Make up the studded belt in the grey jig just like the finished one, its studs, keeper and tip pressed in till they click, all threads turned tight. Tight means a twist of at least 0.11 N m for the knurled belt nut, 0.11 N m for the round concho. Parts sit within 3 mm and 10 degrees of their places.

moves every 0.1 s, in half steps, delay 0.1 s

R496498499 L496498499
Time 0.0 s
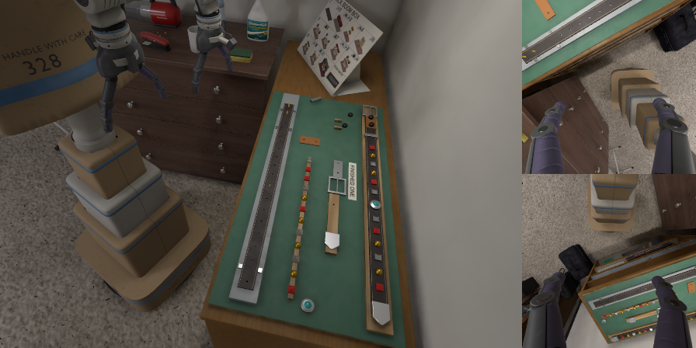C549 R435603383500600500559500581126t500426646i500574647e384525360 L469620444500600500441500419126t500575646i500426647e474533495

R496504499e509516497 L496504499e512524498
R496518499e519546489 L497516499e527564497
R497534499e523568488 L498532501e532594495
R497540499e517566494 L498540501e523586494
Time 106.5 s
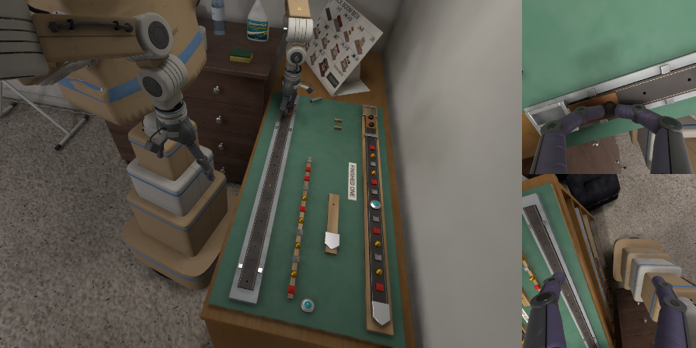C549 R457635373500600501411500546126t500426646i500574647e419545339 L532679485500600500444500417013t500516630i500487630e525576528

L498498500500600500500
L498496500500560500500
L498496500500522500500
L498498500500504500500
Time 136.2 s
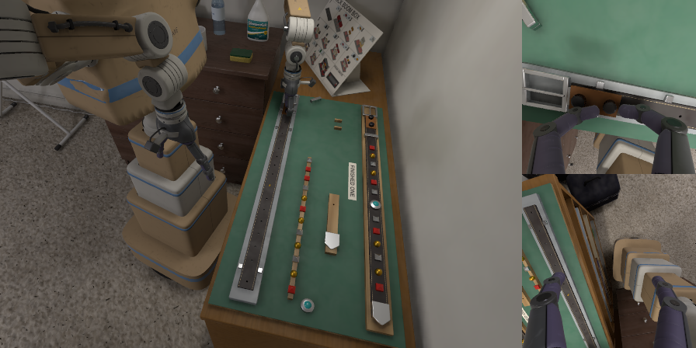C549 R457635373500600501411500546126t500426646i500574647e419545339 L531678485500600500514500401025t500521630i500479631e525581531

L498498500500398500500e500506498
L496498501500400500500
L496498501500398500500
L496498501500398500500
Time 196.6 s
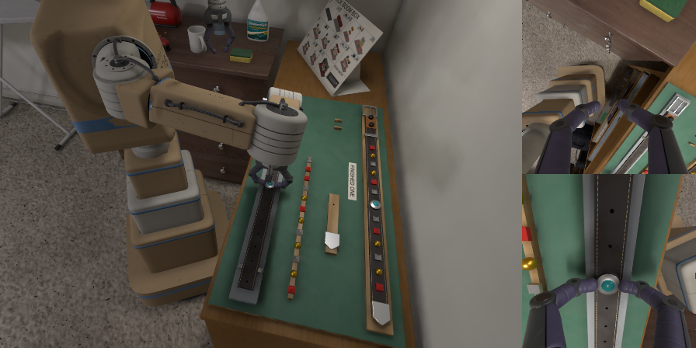C549 R512681394500600500404500529026t500478630i500520630e507586348 L466635516500600500595500531025t500521646i500480647e434546555

R498498499500608500500
R498498499500608500500e500506500
R498498499500608500500e501498503
R498498499500608500500e501496503
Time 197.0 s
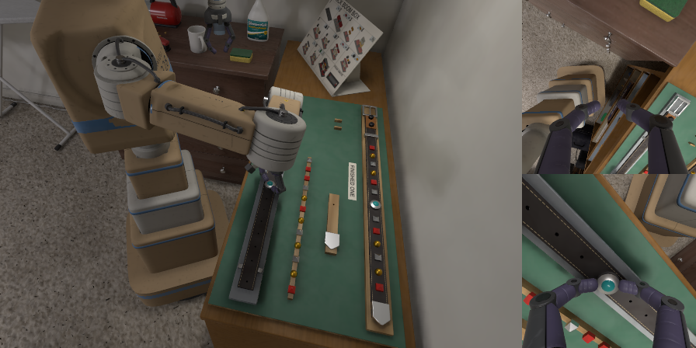C549 R512681394500600500457500590026t500478630i500520630e507589347 L466636516500600500595500531025t500521646i500480647e434546555

R498498499502610501500
R498498499503608499500e499504497
R498498499500610500500e501498503
R498498499500608500500e503494505
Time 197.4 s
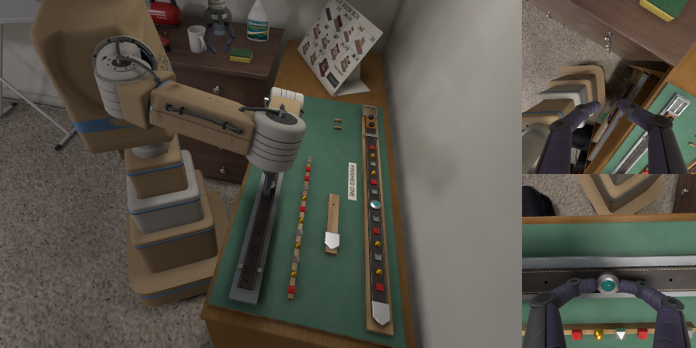C549 R513681394500600500536500593026t500478629i500520630e507589347 L466636516500600500595500531025t500521646i500480647e434546555

R498498499500608500500
R498498499500610500500
R498498499500586500500
R496498499501540498500e500500500
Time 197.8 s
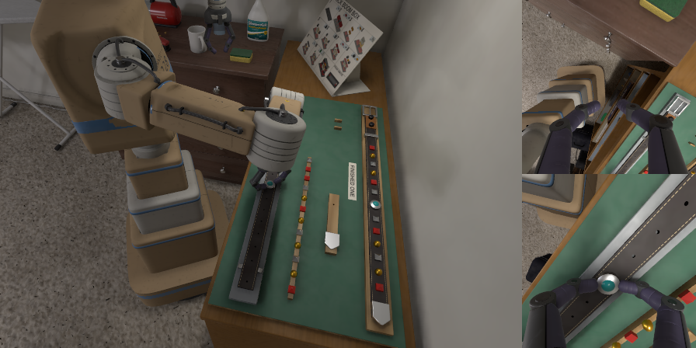C549 R513681394499600500589501546026t500478630i500520630e507589347 L466636516500600500595500531025t500521646i500480647e434546555

R498498499501510498500
hold
hold
R498496499500494500500t500504499i500493498
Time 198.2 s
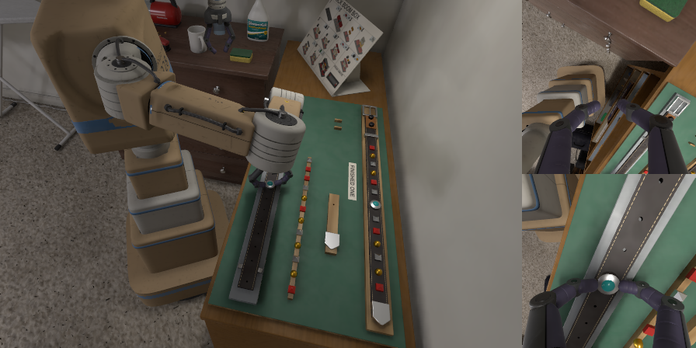C549 R513681394500600500598500519026t500478630i500520630e507589347 L466635516500600500595500531025t500521646i500480647e434546555

R498496499500482500500t500500499i500499500
R497496501500446500500t500498500i500502500
R496496501500410500500t500496500i500504500
R496498501500398500500t500495500i500504499e504486508
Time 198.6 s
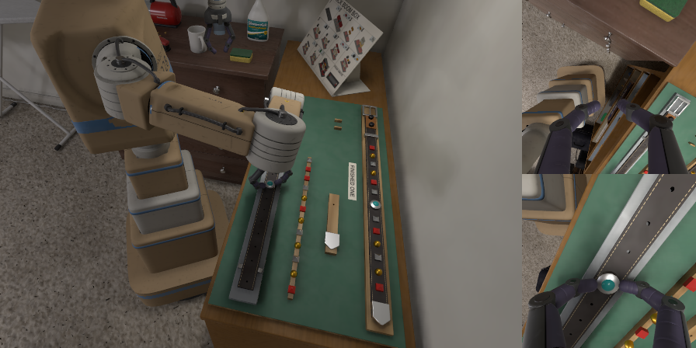C549 R513681394500600500592500539029t500476630i500521631e507589347 L466636516500600500595500531025t500521646i500480647e434546555

R497498501500394500500t500497500
R497496501500392500500i500503500
R497496501500394500500
R498498499500390500500
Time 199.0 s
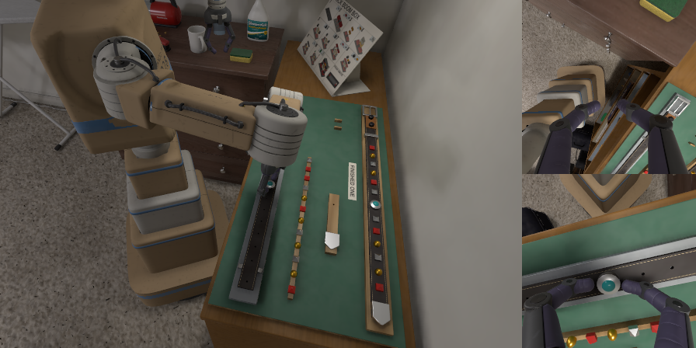C549 R512681394499600500538500593036t500472630i500525630e507586348 L466636516500600500595500531025t500521646i500480647e434546555

R496498499500392500500e503488509
R496496499500392500500
R496496499501390498500
R496498499500390500500
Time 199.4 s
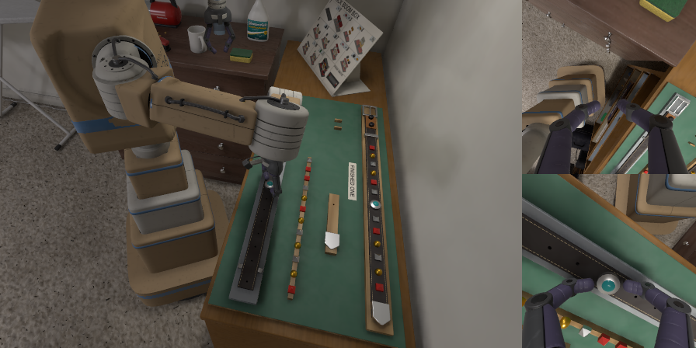C549 R512681394499600500458500591038t500472630i500526631e508584349 L466635516500600500595500531025t500521646i500480647e434546555

R498498499500392500500e503488509
R498498499500394500500
R496496499500392500500
R498496499500394500500
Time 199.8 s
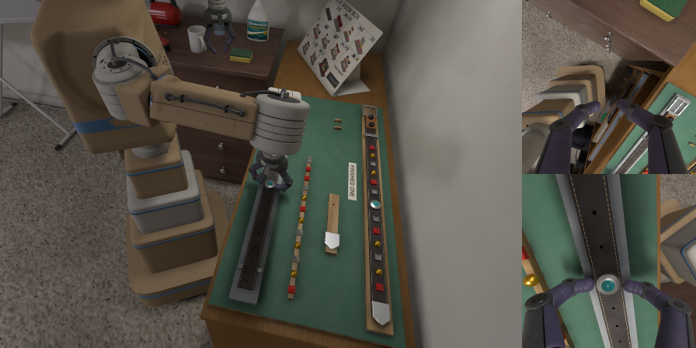C549 R512681394500600500409500541038t500472630i500526631e508582350 L466636516500600500595500531025t500521646i500480647e434546555

R498498499500394500500e505486510
R499498497500392500500
R498496499501392498500e502498501
R498498499501392498500
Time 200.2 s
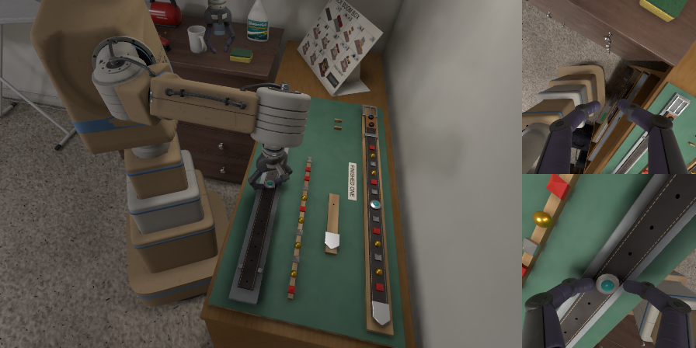C549 R512681394499600500412499453038t500472630i500526631e508579351 L466635516500600500595500531025t500521646i500480647e434546555

R499498497500394500500
R501496498500392500500
R500496500500390500500e501508498
R499498502500394500500
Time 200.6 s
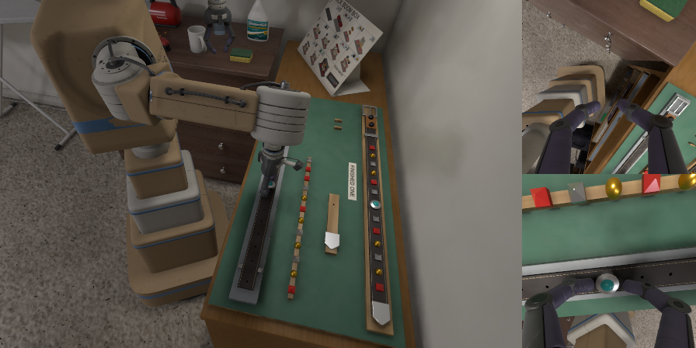C549 R512681393500600500475500403038t500472630i500526631e508578351 L466636516500600500595500531025t500521646i500480647e434546555

R498498499500392500500
R498496499500394500500e501502503
R498498499500392500500
R500500500500392500500
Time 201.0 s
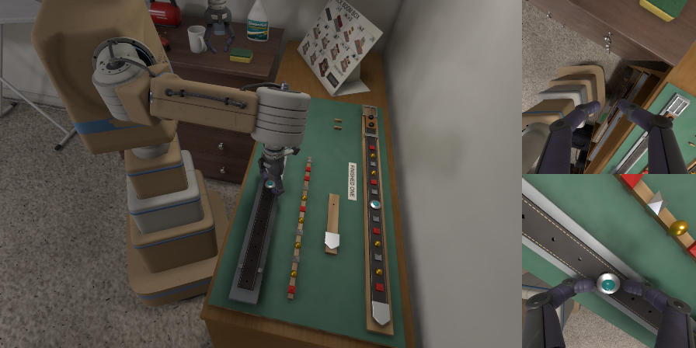C549 R512681394500600500553500415038t500472630i500526631e508579351 L466635516500600500595500531025t500521646i500480647e434546555

R500500500500400500500
R498498499500438500500
R497496501501478498500
hold
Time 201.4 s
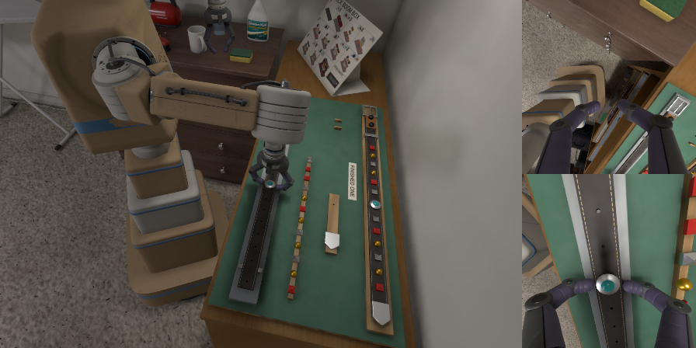C549 R513682394500600500594500467038t500472630i500526631e508578351 L466636516500600500595500531025t500521646i500480647e434546555

R498498499
Rt500507500i500495500
hold
Ri500495500
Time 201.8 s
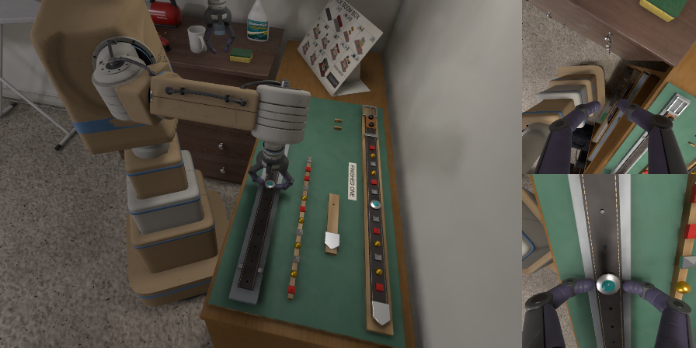C549 R513681394500600500595500468035t500474630i500526631e508578351 L466636516500600500595500531025t500521646i500480647e434546555

Rt500498500i500495500
Rt500499499i500497499
Rt500503498i500493497
Rt500507497i500490495
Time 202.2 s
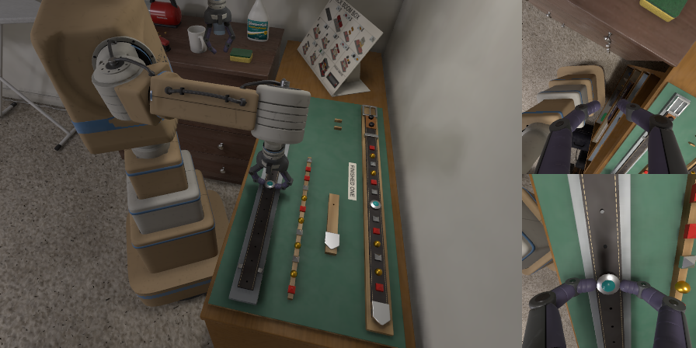C549 R513681394500600500595500468030t500475630i500521631e508578351 L466636516500600500595500531025t500521646i500480647e434546555

Rt500507497i500490495
R498498499500508500500t500508497i500488495
R498498499500542500500
R498498499500580500500
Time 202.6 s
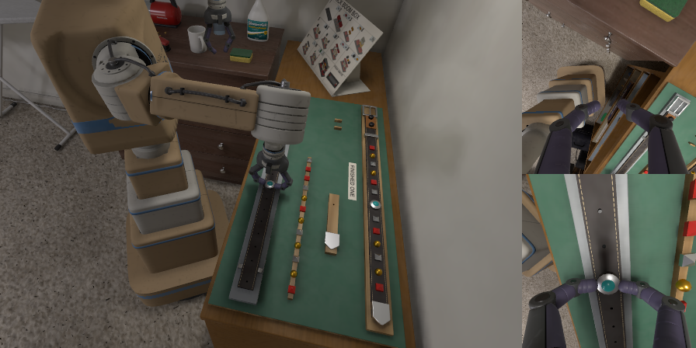C549 R513681394500600500592500462026t500477629i500520630e508578351 L466635516500600500595500531025t500521646i500480647e434546555

R498498499500598500500
R496498499500602500500t500508497
R496498499500602500500
R496498499500600500500e500510500
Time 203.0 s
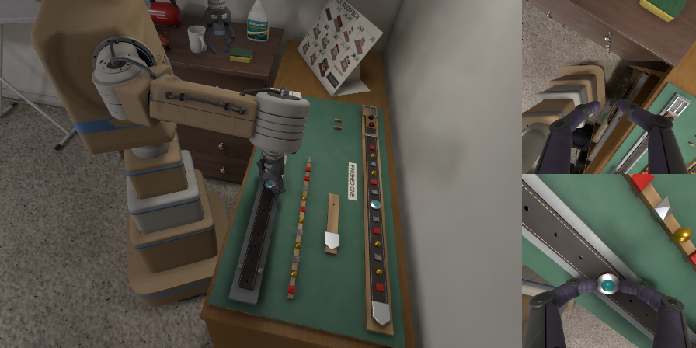C549 R512681394500600500544500410026t500477629i500520630e508581350 L466636516500600500595500531025t500521646i500480647e434546555

R496498499500602500500
R496498499501600498500
R496500499500600500500
R496500499500604500500e500508500
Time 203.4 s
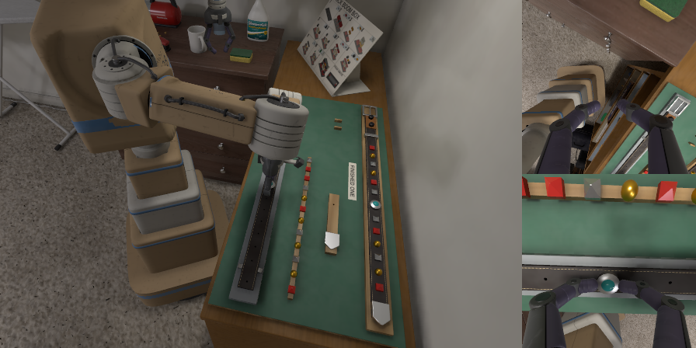C549 R512681394500600500469500405026t500477630i500520630e507583348 L466636516500600500595500531025t500521646i500480647e434546555

R496498499500600500500
R498498499500600500500
R498500499500602500500
R498500499500604500500
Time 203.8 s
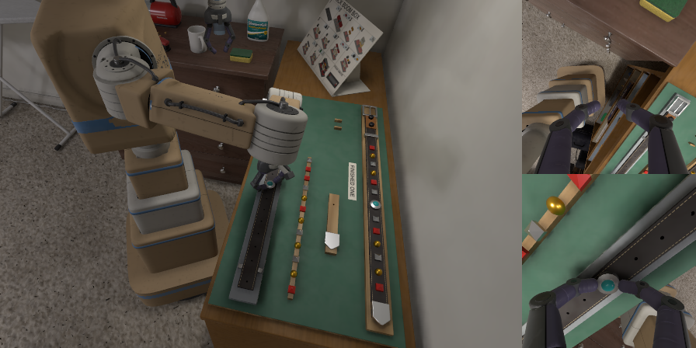C549 R512681394500600500412500453026t500477630i500520630e507585347 L466636516500600500595500531025t500521646i500480647e434546555

R498498499500602500500
R498498499500602500500e501506504
R498500499500602500500
R498500499500602500500
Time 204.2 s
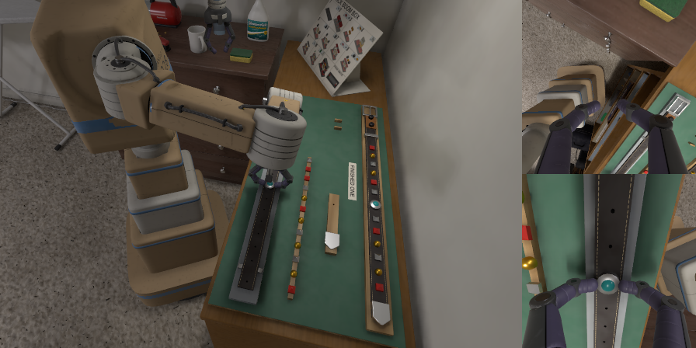C549 R512681394500600500404500528026t500477630i500520630e507588347 L466635516500600500595500531025t500521646i500480647e434546555

R498498499500602500500
R498498499500600500500e503494505
R498498499500602500500
R498498499502602501500e500500500
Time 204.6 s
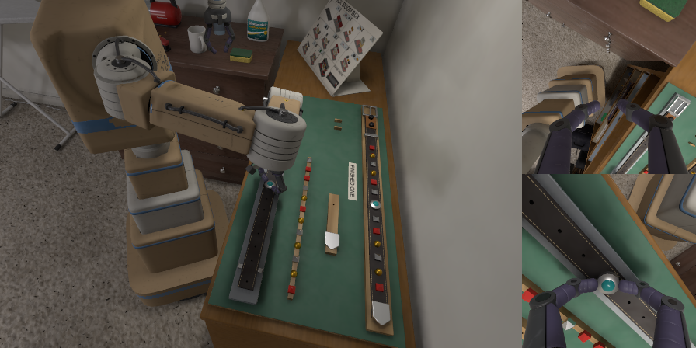C549 R512681394500600499450501587026t500478630i500520630e507588347 L466636516500600500595500531025t500521646i500480647e434546555

R498500499502602501500
R498500499500600500500e501498503
R498498499500602500500e503494505
R498498499500602500500
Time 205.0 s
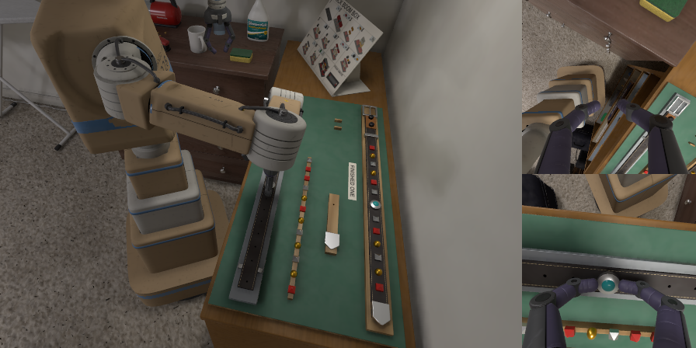C549 R513681394500600500524500597026t500478630i500520630e507588347 L466635516500600500595500531025t500521646i500480647e434546555

R498498499500602500500
R498500499500604500500e499506497
R498500499501602498500
R498498499501594498500
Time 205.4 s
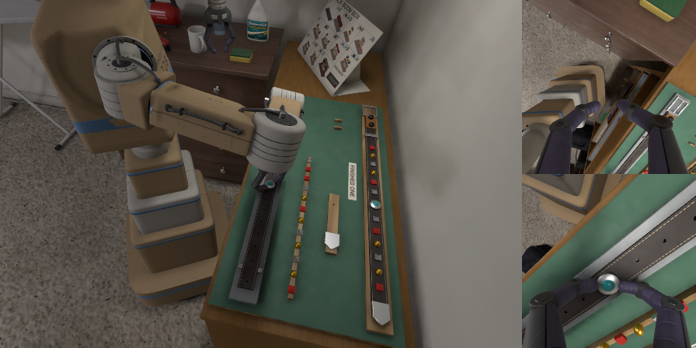C549 R513681394499600500585501552026t500478630i500520630e507589347 L466635516500600500595500531025t500521646i500480647e434546555

R498498499500558500500
R498498499500520500500
hold
hold
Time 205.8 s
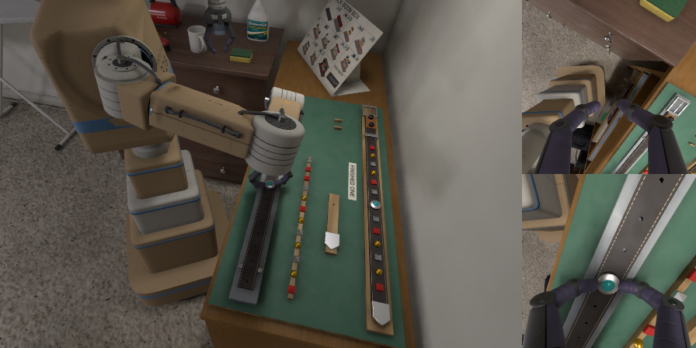C549 R513681394500600500598500519026t500478630i500520630e506590346 L466636516500600500595500531025t500521646i500480647e434546555

R498498499500494500500t500506498i500491496
R498496499500484500500t500502499i500497499
R497496501500450500500t500499500i500501500
R497498501500416500500t500497500i500503500
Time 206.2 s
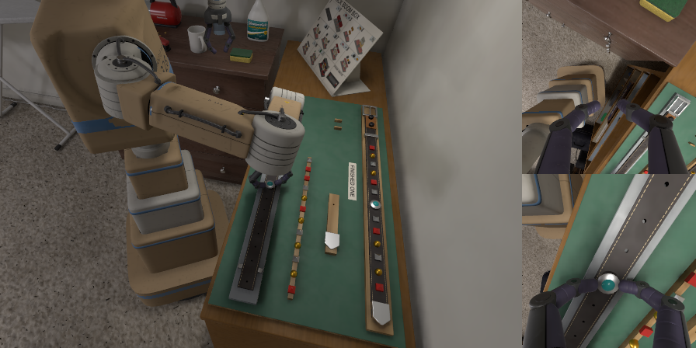C549 R513681394500600500596500529027t500477630i500520631e506590346 L466636516500600500595500531025t500521646i500480647e434546555

R497498501500400500500t500495500i500505500e504488508
R496496501500396500500
R497496501500398500500t500498500
R498498499500398500500i500502500
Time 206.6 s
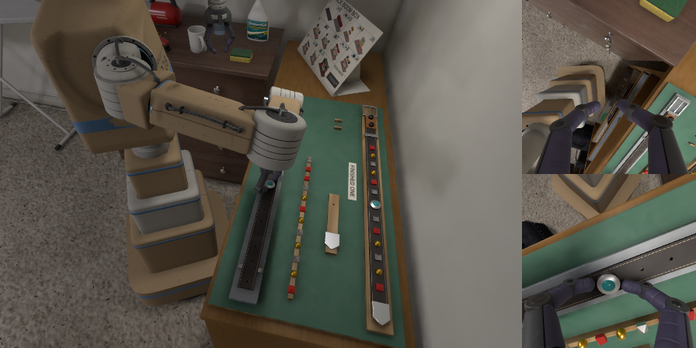C549 R512681394500600500550501586036t500472630i500525631e507588347 L466636516500600500595500531025t500521646i500480647e434546555

R498498499500400500500e503490505
R496496499500398500500
R496496501500398500500
R496498501500398500500e503488505
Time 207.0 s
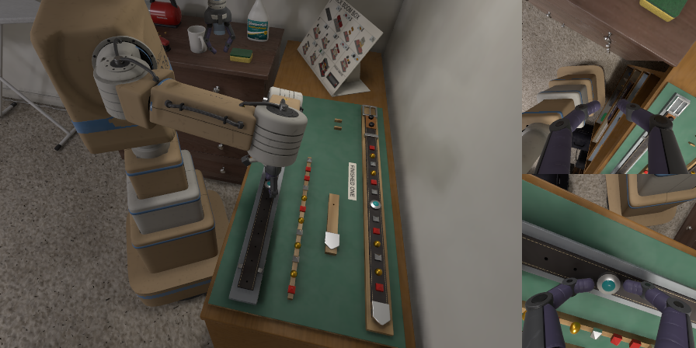C549 R512681394500600500477500597038t500472630i500527631e507586348 L466635516500600500595500531025t500521646i500480647e434546555

R496498499500396500500
R498496499500396500500
R498496499500398500500
R498498499500400500500e503488509
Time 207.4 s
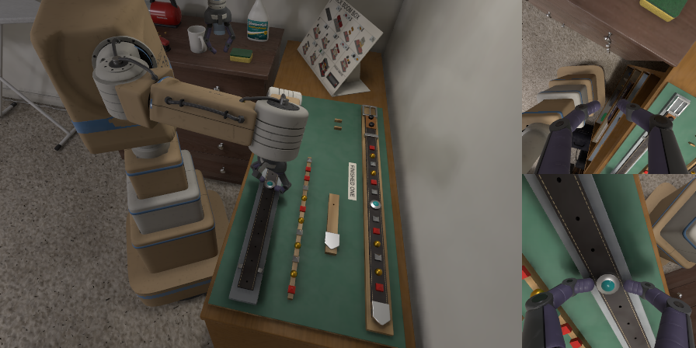C549 R512681394500600500415500553038t500472630i500527631e508584348 L466635516500600500595500531025t500521646i500480647e434546555

R496498499500398500500
R499496497500400500500
R499498497500400500500
R499500497501404498500e502490507
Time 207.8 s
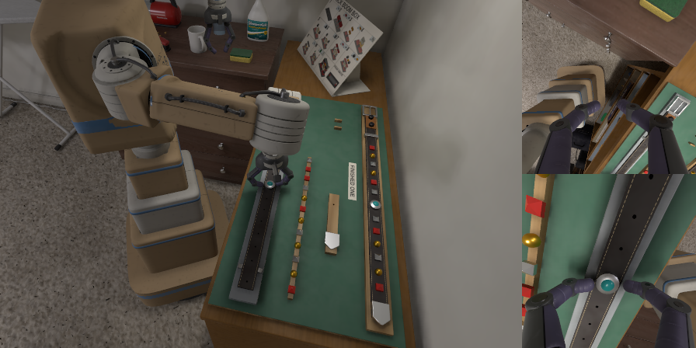C549 R512681394499600500402499479038t500472630i500527631e508582349 L466635516500600500595500531025t500521646i500480647e434546555

R498500499501442498500
R497498501500478500500
hold
hold
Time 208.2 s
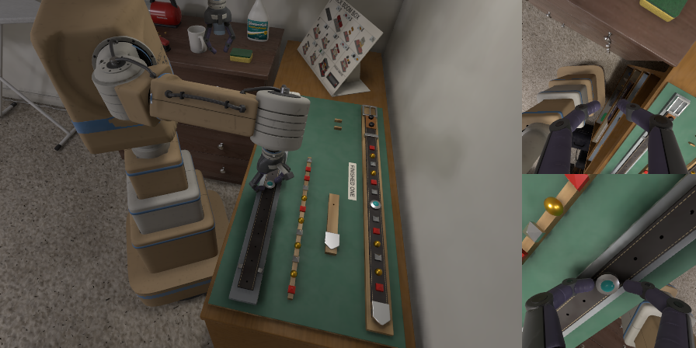C549 R512682394500600500416500445038t500472630i500527631e508580350 L466636516500600500595500531025t500521646i500480647e434546555

Rt500506500i500495500
hold
Ri500495500
Rt500498500i500495500
Ri500495500
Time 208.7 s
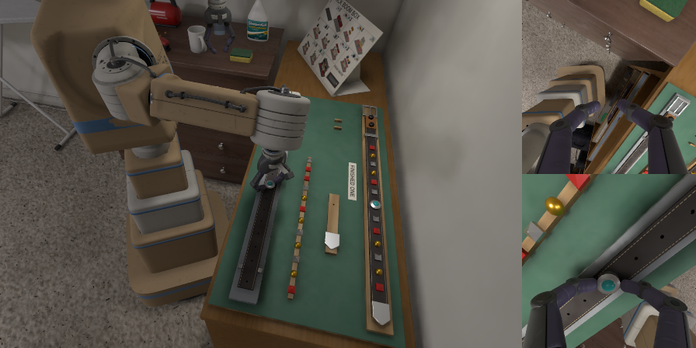C549 R512682394500600500416500446029t500477630i500522631e508580350 L466636516500600500595500531025t500521646i500480647e434546555

Rt500503498i500493497
R498498499t500509496i500487493
Rt500513494i500482489
R498498499500508500500
R498498499500544500500t500513495i500481490
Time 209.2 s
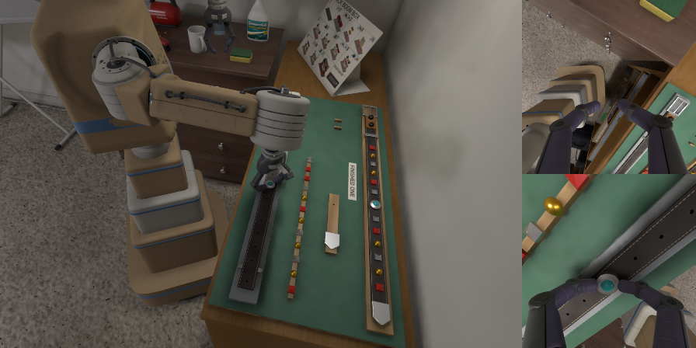C549 R512682394500600500416500446026t500477629i500519630e508580350 L466635516500600500595500531025t500521646i500480647e434546555

R498498499500582500500
R498498499500600500500i500480490
R498498499500602500500t500513494i500480489e500510500
R498498499500602500500
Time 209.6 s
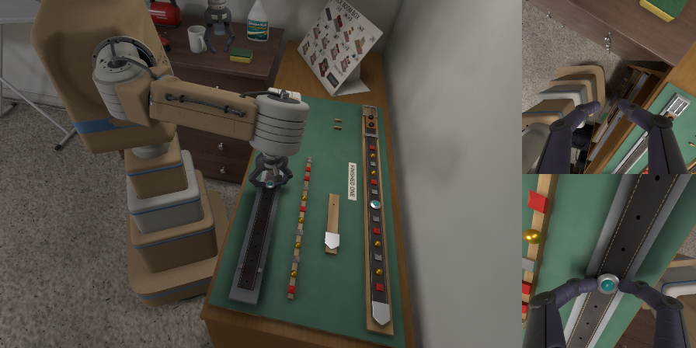C549 R512681394500600500400500494025t500477630i500519630e508583349 L466636516500600500595500531025t500521646i500480647e434546555

R498500499500604500500
R498498499500604500500
R498498499500602500500e500506500
R498498499500602500500
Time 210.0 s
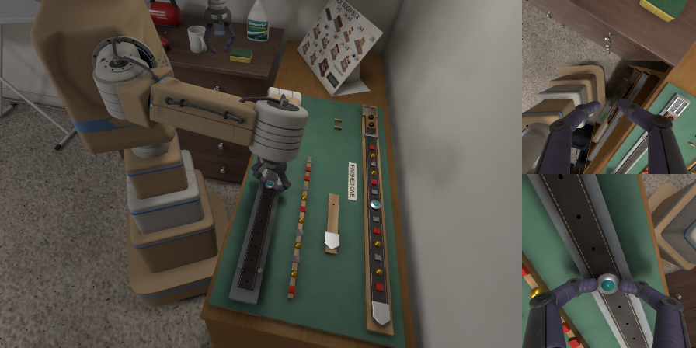C549 R512681394500600500425500566025t500477630i500519630e508585348 L466636516500600500595500531025t500521646i500480647e434546555

R498498499502604501500
R498498499502604501500
R498498499500604500500
R498498499500604500500e500504500
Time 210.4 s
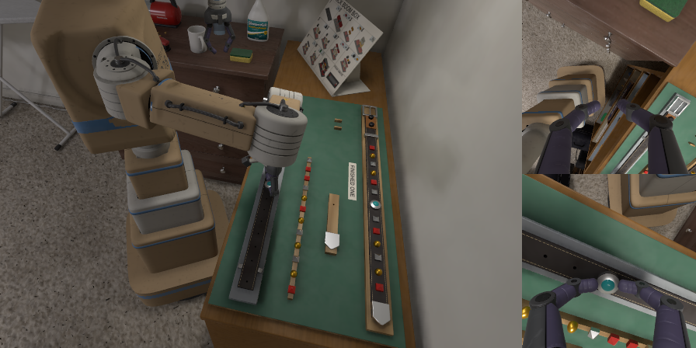C549 R513681394500600500492500600025t500478630i500519630e507587348 L466636516500600500595500531025t500521646i500480647e434546555

R496498499500602500500
R496498499500602500500
R496498499502604501500
R498498499501604498500
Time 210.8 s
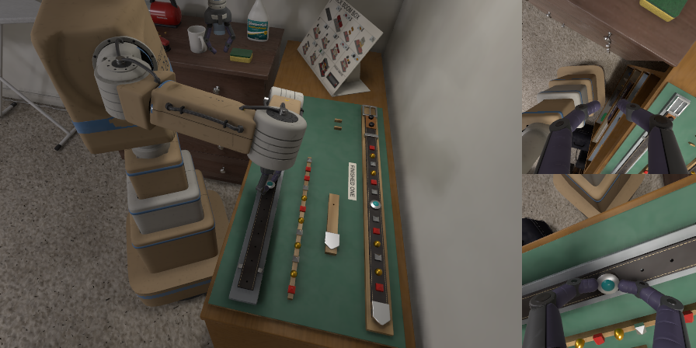C549 R513681394500600499564501577025t500478630i500520630e507589347 L466636516500600500595500531025t500521646i500480647e434546555

R499500497501598498500
R499502497500560500500
R498502499500524500500e501498503
hold
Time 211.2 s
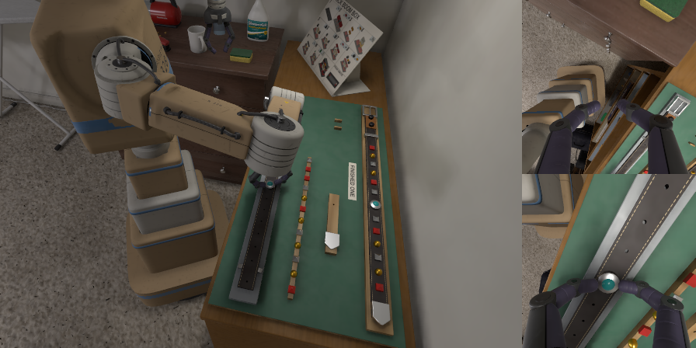C549 R513681394500600500597500523026t500478630i500520630e506591346 L466635516500600500595500531025t500521646i500480647e434546555

hold
Rt500510496i500484493
Rt500503499i500494498
Rt500499500i500501500
Rt500497500i500503500
Rt500494500i500505500
